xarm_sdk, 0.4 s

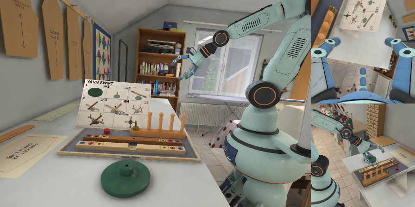R 352 -135 1205, 65 -29 -70, 0 -92 39, 115, tips 0 -67 147, 56 32 147, -56 32 147. Base. Camera 422 728 1212, 6 -97 -22, -99 -8 8
arm.set_servo_cartesian([352.2, -135.3, 1205.2, 151.0, -37.2, 18.3])
arm.set_gripper_position(686)
arm.move_thumb(0.0, -66.7, 146.6)
arm.move_index(56.0, 32.3, 146.7)
arm.move_middle(-56.1, 32.3, 146.7)
base.move(0.0, 0.0, 0.0)

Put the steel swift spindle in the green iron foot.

arm.set_servo_cartesian([414.5, -98.3, 1136.7, 157.4, -29.2, 20.7])
arm.set_gripper_position(512)
arm.move_thumb(0.0, -55.6, 146.8)
arm.move_index(40.2, 23.2, 146.9)
arm.move_middle(-40.2, 23.2, 146.9)
base.move(-0.1, 0.1, 0.0)
